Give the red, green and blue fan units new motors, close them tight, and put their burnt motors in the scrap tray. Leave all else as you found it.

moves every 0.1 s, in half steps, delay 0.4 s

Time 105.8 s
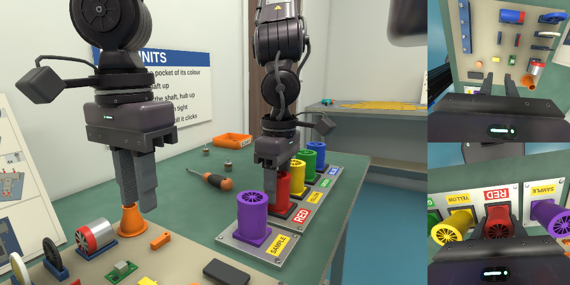C515 R530563368500600500439500421051e542435414 L475541323500600500418500557026e478442256

R502500501500616502500
R502500501500616502500
R502500500500616500500
R502500500500618500500
R502500501500618500500
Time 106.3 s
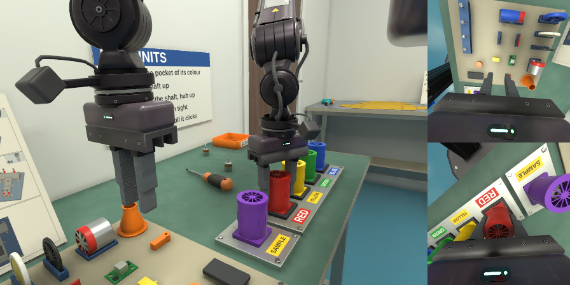C515 R530563368500600500405500469051e543440419 L475541323500600500418500557026e478442256

R502500501500616500500
R502500501500616502500
R502500501500618502500
R502500501500618500500
R502500501502616500500
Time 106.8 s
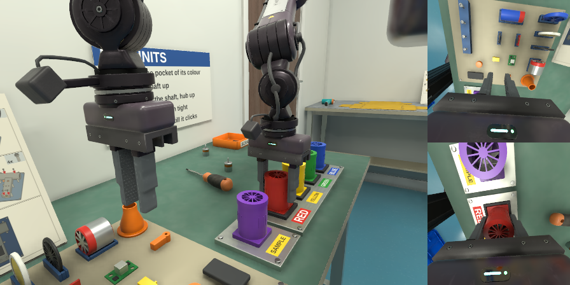C515 R530563368501600500430501572051e548451427 L475541323500600500418500557026e478442256

R502500501502616500500e514532507
R502500501500618500500
R502500501500618500500e509518502
R502500501502616500500e500504498
R502500501502616500500e497502497
